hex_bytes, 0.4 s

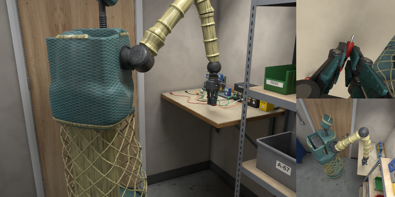R 405 496 1614, -1 100 0, -84 0 -55, 10. Base. Camera 564, 0 28 96, 100 2 0

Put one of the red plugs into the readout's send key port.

9974867977F68021F1FFF800800800
